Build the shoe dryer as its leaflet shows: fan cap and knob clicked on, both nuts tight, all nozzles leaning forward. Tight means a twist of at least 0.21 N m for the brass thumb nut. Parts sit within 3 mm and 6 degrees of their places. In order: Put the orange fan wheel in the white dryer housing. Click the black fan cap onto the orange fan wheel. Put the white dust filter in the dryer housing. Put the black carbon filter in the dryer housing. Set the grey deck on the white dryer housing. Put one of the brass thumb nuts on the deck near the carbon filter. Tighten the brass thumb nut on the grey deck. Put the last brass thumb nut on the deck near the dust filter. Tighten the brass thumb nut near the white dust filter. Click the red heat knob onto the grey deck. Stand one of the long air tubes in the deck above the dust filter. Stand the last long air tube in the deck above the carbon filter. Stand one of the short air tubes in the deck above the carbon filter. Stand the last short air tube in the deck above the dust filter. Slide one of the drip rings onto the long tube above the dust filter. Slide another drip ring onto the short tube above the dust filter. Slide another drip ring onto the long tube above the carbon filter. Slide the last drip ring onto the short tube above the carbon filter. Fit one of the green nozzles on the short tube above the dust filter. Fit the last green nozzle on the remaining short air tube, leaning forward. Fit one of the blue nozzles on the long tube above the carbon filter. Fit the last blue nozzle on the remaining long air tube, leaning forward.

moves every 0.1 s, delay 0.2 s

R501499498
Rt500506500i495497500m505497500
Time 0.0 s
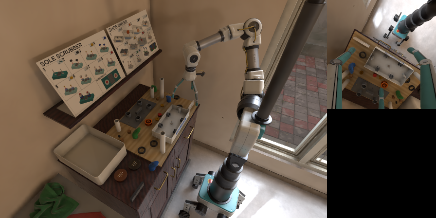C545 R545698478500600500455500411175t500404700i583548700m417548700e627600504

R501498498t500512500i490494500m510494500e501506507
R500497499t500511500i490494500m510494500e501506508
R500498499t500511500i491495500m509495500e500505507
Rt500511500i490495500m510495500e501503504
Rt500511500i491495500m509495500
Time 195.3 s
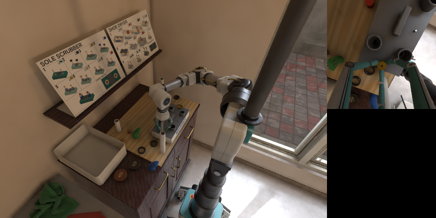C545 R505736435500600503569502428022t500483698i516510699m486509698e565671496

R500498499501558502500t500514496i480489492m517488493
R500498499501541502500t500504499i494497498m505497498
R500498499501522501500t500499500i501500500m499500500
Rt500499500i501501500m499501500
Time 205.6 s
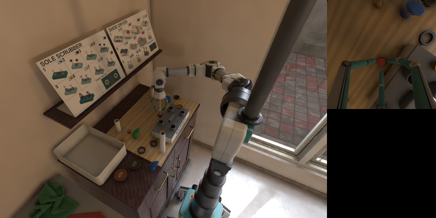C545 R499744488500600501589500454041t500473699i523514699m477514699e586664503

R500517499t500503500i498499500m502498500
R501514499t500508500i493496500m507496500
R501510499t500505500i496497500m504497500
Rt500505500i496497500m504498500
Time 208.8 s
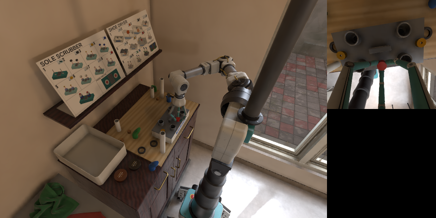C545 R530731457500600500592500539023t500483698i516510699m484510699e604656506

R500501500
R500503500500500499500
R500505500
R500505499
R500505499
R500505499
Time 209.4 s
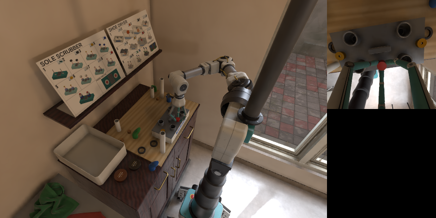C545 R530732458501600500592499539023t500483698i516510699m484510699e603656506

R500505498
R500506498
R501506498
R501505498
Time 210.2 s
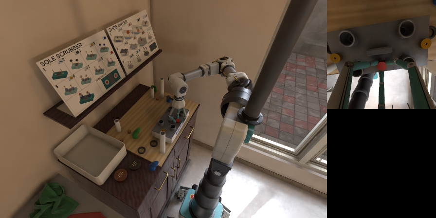C545 R530736458501600500592499539023t500483698i516510698m485510698e603658505

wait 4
R501498498
R501497498
hold
hold
Rt500510497i484491494m515491494
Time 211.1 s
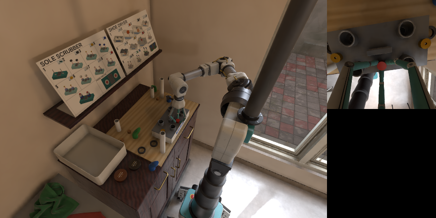C545 R530736458501600500592499539023t500483698i516509698m484509698e604658505

R500499498t500501500i500500501m500500501
Rt500499500i501501500m499500500
R500499498t500499500i501501500m499501500
Rt500498499i501501499m499501499
Rt500498500i501501500m498501500
Rt500498500i502501500m498501500
R501497498t500497500i503501500m497501500
R501489498t500492501i507504500m493503500
R500479497t500492501
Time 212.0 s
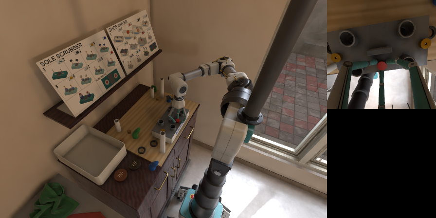C545 R530736458501600500592499539033t500478698i520512699m480512699e603658505

R495466489
R489456479m498501501
R482453465500500500500t500499500
R477454456
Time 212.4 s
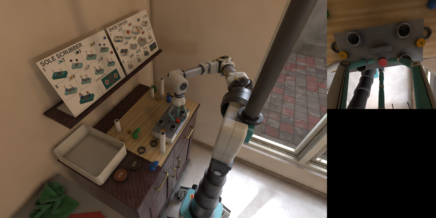C545 R529728456501600500592499539047t500470699i526515699m474515699e602656506

R474457450500500501500e436500493
R472460447e431487490
R472464444e430473487
R472468443e432462484
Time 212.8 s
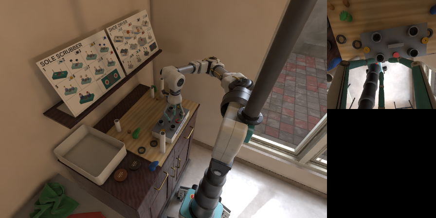C545 R521712441500600500592500539048t500470699i526515699m473515700e582657504

R474474443e437464479
R476481447e443475473
R480488454
R483495463500500500500
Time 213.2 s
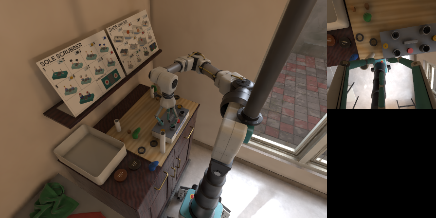C545 R511701421500600500592500539048t500470699i526515699m473515700e555645498

R490503476
R496508488
R500507495
R501503498
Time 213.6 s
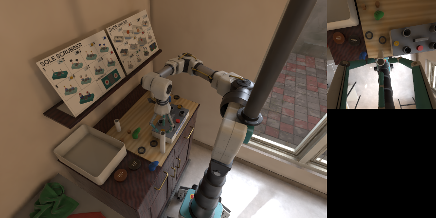C545 R505700409500600501592499539048t500470699i526515699m473515700e540642488

hold
hold
R500507498
R501516499
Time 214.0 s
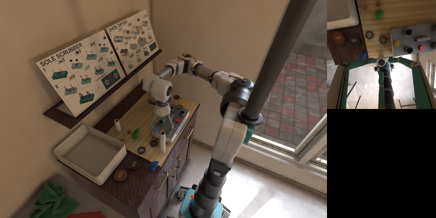C545 R505701408500600500592500539048t500470699i526515699m473515700e539644488

R501526499
R500532499
R500535498
R500534498
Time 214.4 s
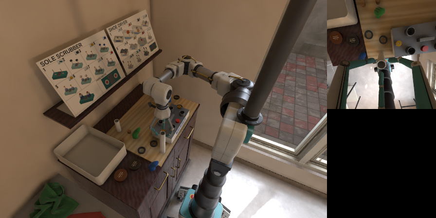C545 R505708408500600500592500539048t500470699i526515699m473515700e540647488

R501530498
R501524499t500502501i499499501m503498500
R501517499t500507501i494496501m508496500
R500512498t500512500i490494500m510494500
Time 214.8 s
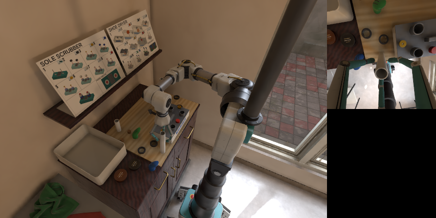C545 R505720408500600500592500539048t500470699i526515699m473515700e541653488

R500506498t500505498i494497498m506497498
Rt500514496i483490494m518490494
Rt500522492i473484489m528484488
Rt500526491i469482487m532481486
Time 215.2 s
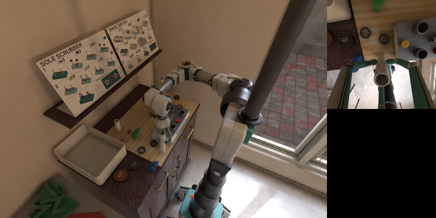C545 R505724408500600500592500539029t500479699i518511699m482510699e542656488

Rt500526491i468481486
Ri467480485m532481485
Rt500526491
R501498499t500527490i466479484m533480484
R501490499m534480484
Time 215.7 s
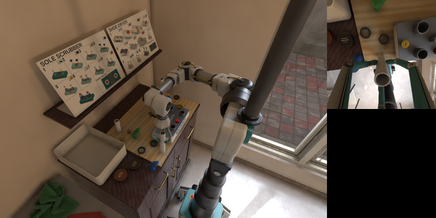C545 R505725408500600500592500539025t500481698i517510698m484509698e542656488

R500479501t500528489i465478483m535479483
R498465510
R497455521
R496451534
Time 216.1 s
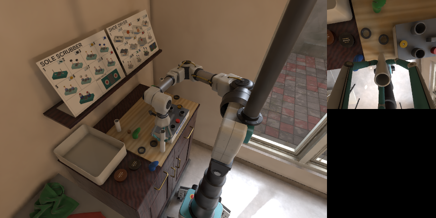C545 R505720409500600500592500539025t500482698i517510698m484509698e542655488

R496453544
R496460553
R497468559500500500500
R498478560
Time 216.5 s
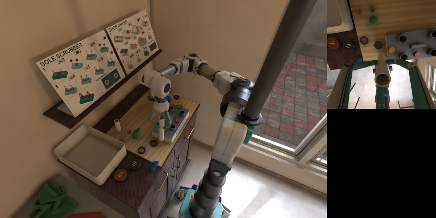C545 R503702425500600500592500539025t500482698i517510698m484509698e553644496

R499485556e544490518
R499493547
R499499536
R500505521
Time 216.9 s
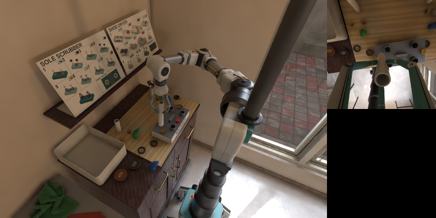C545 R502696446500600499592501539025t500482698i517510698m484509698e568640503

R500508509
R500507502
R500504499501500500500
Rt500527490i465477482
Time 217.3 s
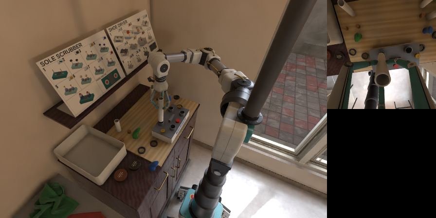C545 R502698452500600500592500539025t500482698i517510698m484509698e571641504

hold
hold
R500499498
R499501498501500499500
R499503497
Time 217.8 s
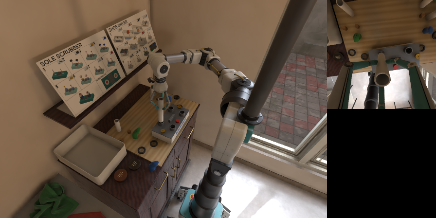C545 R502699452500600500592500539025t500481698i517510698m485509698e571641504

R499504497502500499500
R499504498
R500504498
R500505498
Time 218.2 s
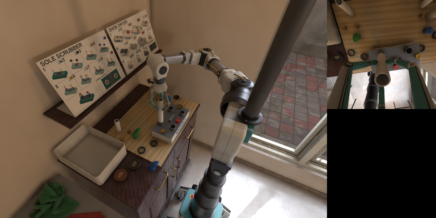C545 R501700452501600502592498539025t500481698i517510698m485509698e570642504

R501505498
R501505499
R501505499
R500505498
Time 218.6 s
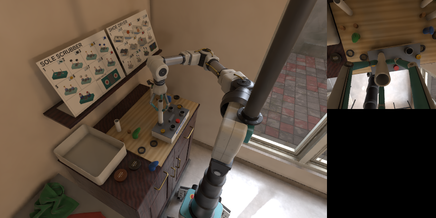C545 R501702452501600502592498539025t500481698i517510698m485509698e570643503

R500505498
R500505498
R501505499
R501505499
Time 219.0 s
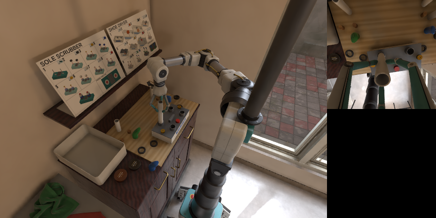C545 R501705452501600502592498539025t500481698i517510698m485509698e570644503

R501505499
R500505498
R500505498
R500505498
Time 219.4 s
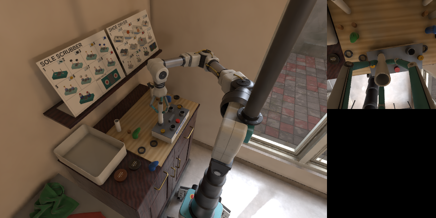C545 R501707452501600502592498539025t500481698i517510698m485509698e570645504

hold
R500499498
hold
R500499499
